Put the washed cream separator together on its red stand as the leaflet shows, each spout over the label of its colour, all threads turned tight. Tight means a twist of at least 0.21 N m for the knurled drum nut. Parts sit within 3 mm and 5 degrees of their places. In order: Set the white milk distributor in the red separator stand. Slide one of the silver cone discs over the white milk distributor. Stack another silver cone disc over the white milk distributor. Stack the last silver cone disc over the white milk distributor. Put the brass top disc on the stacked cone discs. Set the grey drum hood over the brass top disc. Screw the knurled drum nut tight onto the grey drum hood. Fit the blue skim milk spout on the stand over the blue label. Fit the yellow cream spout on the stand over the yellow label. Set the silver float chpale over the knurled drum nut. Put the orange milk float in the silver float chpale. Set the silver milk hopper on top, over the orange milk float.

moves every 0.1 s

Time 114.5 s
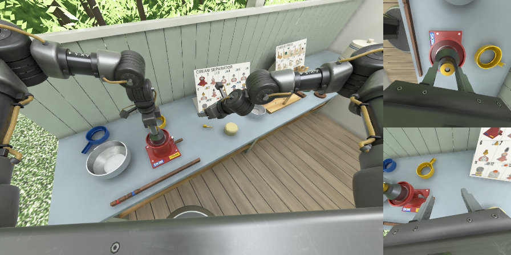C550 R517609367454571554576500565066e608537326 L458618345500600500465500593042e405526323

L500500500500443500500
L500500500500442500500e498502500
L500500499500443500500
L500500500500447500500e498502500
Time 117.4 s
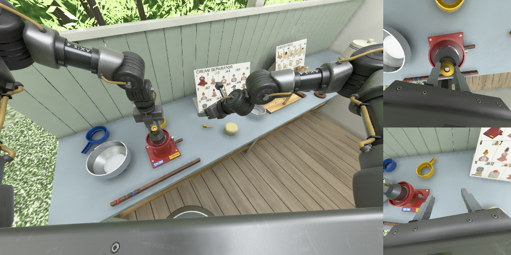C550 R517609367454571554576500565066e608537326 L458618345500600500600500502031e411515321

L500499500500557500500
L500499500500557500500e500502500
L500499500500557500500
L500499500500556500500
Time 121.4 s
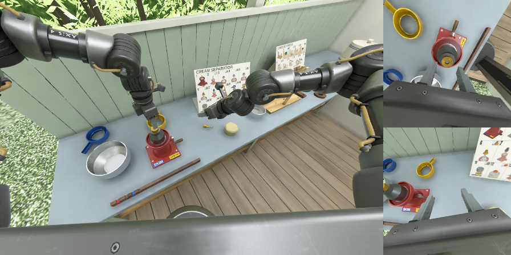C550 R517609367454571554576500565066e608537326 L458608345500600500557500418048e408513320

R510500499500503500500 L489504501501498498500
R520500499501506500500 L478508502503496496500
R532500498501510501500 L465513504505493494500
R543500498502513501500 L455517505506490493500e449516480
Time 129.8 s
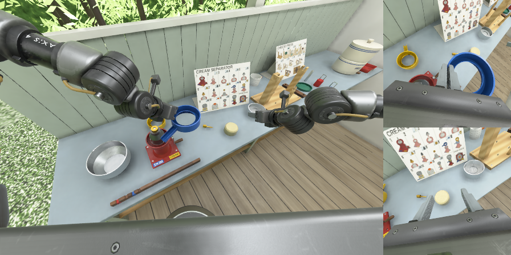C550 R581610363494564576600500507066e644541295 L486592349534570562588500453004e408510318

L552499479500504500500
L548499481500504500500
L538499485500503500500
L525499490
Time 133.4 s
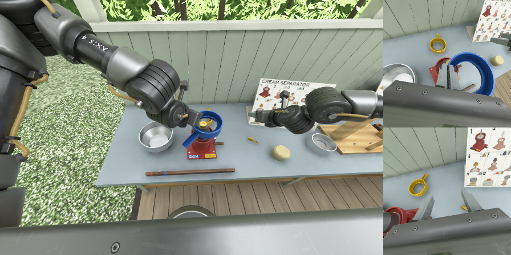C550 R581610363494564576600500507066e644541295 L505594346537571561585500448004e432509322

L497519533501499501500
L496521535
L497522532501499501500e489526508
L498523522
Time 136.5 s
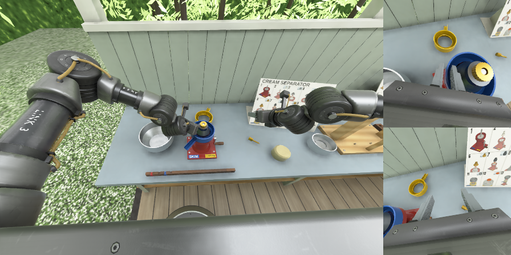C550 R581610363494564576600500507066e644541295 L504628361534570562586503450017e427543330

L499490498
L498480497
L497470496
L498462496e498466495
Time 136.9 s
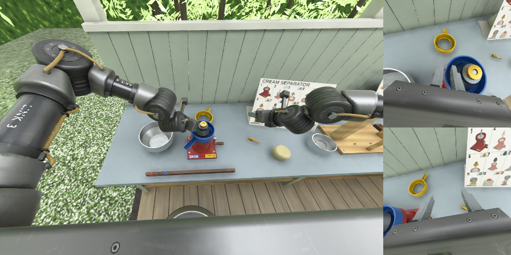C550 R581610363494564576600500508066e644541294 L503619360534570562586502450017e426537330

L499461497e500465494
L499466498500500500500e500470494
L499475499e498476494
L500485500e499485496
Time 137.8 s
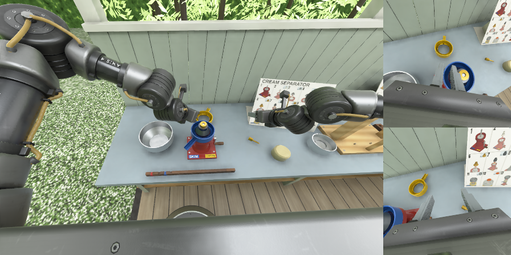C550 R581610363494564576600500507066e644541295 L503605359534570562586502450017e426523327

B500500485
B500500469
R502500499 L502500499 B500500454
L503500499 B500500442
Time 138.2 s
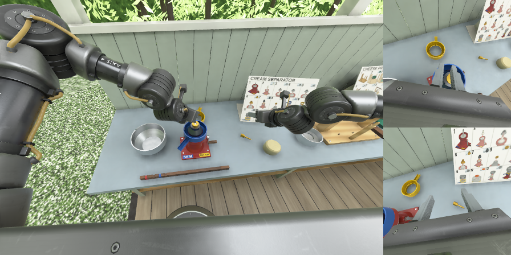C551 R581610363494564576600500507066e643541297 L503605359535570562586502450017e424523325

R503500498 B500500432
L501500500500501500500 B500500427
B500500427
L500499499 B500500431
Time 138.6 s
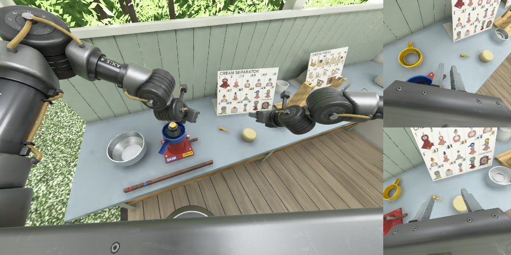C550 R581610363494564576600500508066e642541297 L503605359535570562586502449017e423524325

B500500438
B500500449
L499500500 B500500462
R498500501 L498500500 B500500478
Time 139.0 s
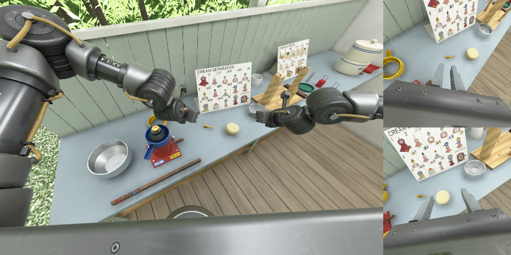C550 R581610363494564576600501508066e643541295 L503605359535570562586502449017e424523327

L497500501
R497499501 L496500501500499500500
hold
R499500500
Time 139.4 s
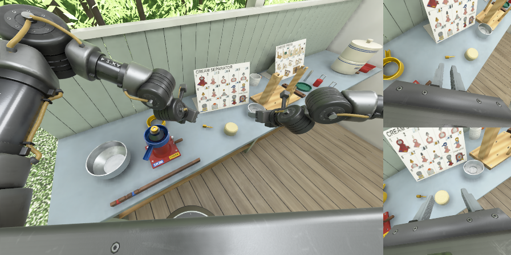C550 R581610363494564576600500508066e644541294 L503605359534570562586502450017e426523327

hold
hold
hold
hold
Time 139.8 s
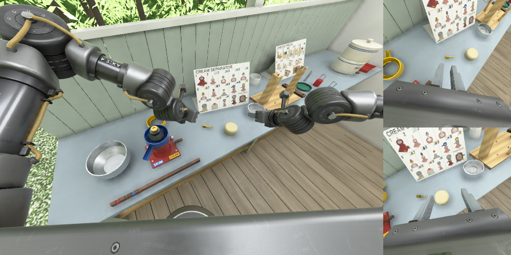C550 R581610363494564576600500508066e644541295 L503605359534570562586502450017e426523327

L492500507500496500503
L484500516500492500500
L474500526500487500500
L467500531500484500500
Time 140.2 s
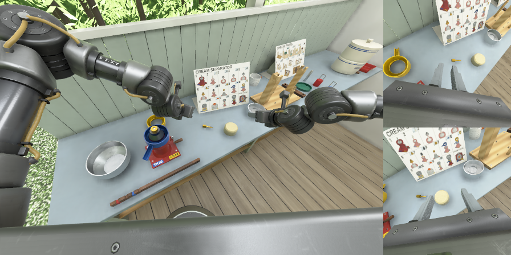C550 R581610363494564576600500507066e644541295 L495605367526570566592502462020e424523327

L463500534500481499500
L463500535500481499500
L464501534500481500500e499500500
L465504532500481500500
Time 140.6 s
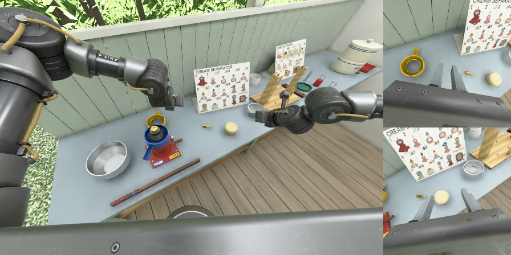C550 R581610363494564576600500507066e644541295 L480606381508571570599501488020e422524327

L469511528500481500500
L472519524500481500500
L477527519500481500500
L481532516501481500500
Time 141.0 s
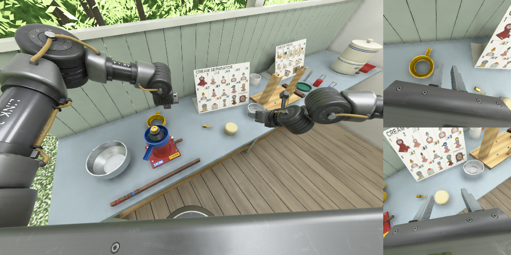C550 R581610363494564576600500507066e644541295 L469615391489571570599501515020e426531329

L484536513501481500500
L485540511500481500500
L486543509500481500500
L487544507500481500500
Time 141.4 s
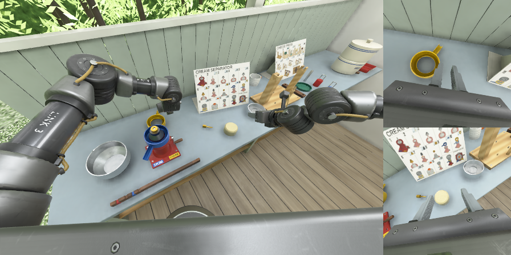C550 R581610363494564576600500507066e644541295 L462631396470571564591501542020e436545331

L489545506501482500500
L490545506501482500500
L492538504501485500500
L494527503500489500500
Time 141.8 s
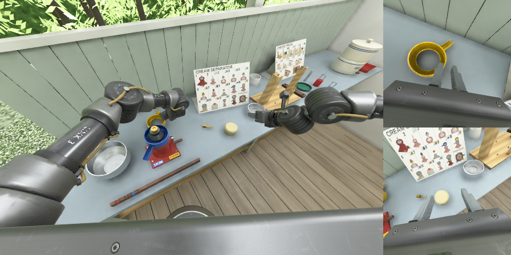C551 R581610363494564576600500507066e644541294 L458648398456570556579500562020e448563329

L497515501
hold
hold
hold
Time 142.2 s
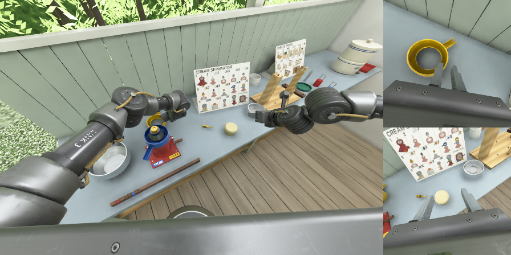C550 R581610363494564576600500507066e644541295 L458651398455571554577500564020e451567328

hold
hold
L495504507
L489509514500499499500
L486515517
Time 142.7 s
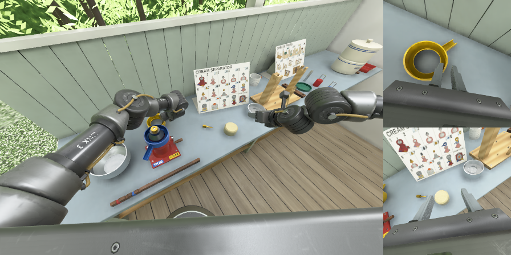C550 R581610363494564576600500507066e644541295 L455653402454571554576500565020e452569328

L486518517e504524494
L489520513e505525492
L492517509
L498510504
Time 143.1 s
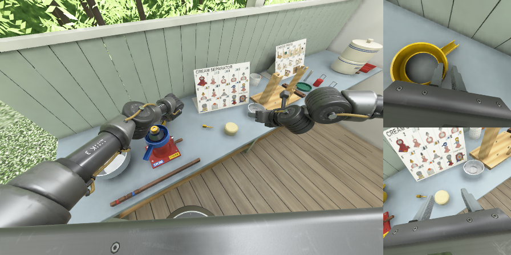C550 R581610363494564576600500507066e644541294 L451660407455571554576500565020e455578324

hold
hold
hold
L499500501501500500480
hold
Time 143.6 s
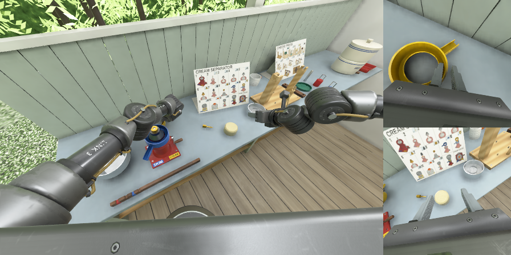C550 R581610363494564576600500507066e644541295 L451661407455571554576500564020e456579324

L500500500500500500500
hold
hold
hold
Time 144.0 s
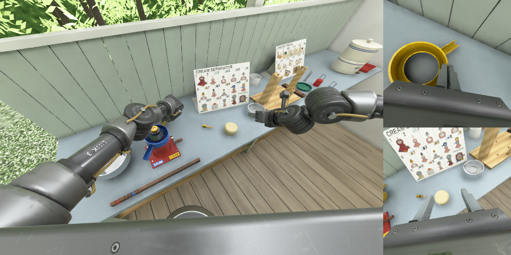C550 R581610363494564576600500507066e644541295 L451661407455571554576499564004e456579324

L500497499
L500487499500501500500
L500474498500503500500
L501464494499507501500
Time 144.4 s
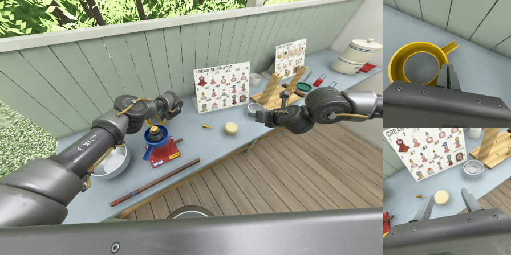C551 R581610363494564576600500508066e644541294 L451654406456571556578499562004e450574326

L503459490500511501500e454463512
L505455487500514500500
L506452485500517500500
L506453483499519500500
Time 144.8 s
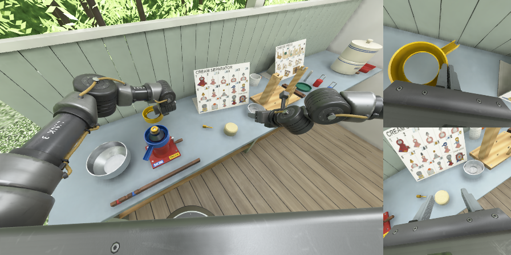C550 R581610363494564576600500508066e644541295 L454636401469570564590499544004e431558331

L507454483500520500500
L507452482500520500500
L507454481499520500500
L508453481499520501500
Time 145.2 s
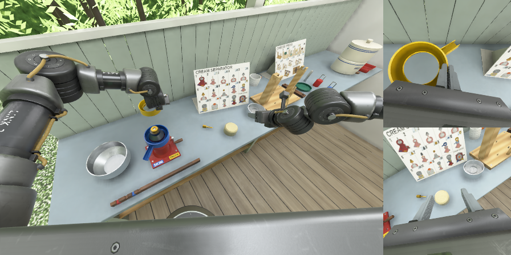C550 R581610363494564576600500508066e644541294 L457617394489571570599499517004e414542328

L508454481500520501500e467463485
L507455480500520500500
L507457478500521500500
L506461476500520500500
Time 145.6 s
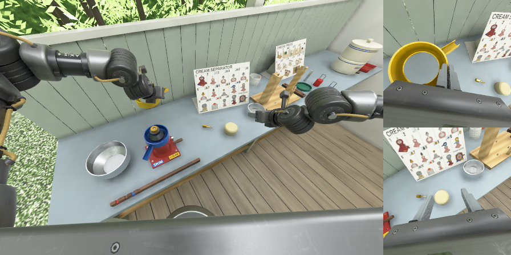C550 R581610363494564576600500508066e644541295 L460598385508570571599500488004e400528322

L505464473500520500500
L504467471500521500500
L503471468500521500500
L501477463500520500500
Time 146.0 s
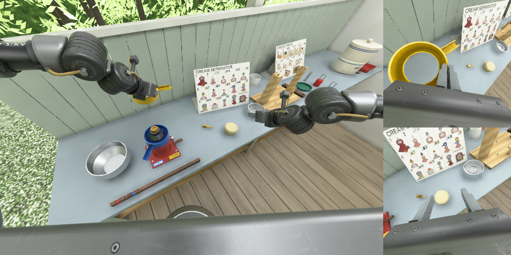C550 R581610363494564576600500508066e644541294 L461585372528570566592500461004e385522312

L499483459500520500500e467495473
L497491458499520500500
L495498458499521500500
L493506465500521500500
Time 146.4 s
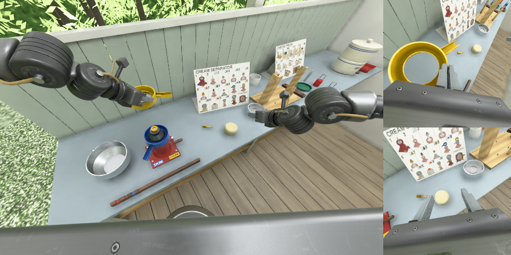C550 R581610363494564576600500508066e644541295 L460583356545570555577500436004e371523301

L492512475500520500500
L490518485500520500500
L489521494500520500500
L488525504500520500500
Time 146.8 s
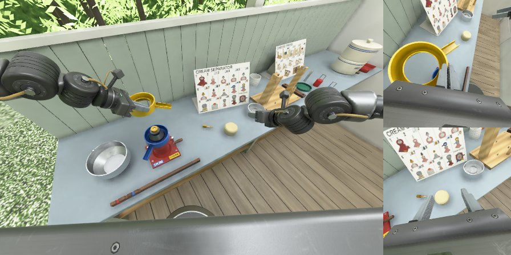C550 R581610363494564576600500508066e644541295 L455590350559570540556500417004e361533293

L487529511500520500500
L487528515501517500500e502514504
L489524515501513500500
L493515510501509500500
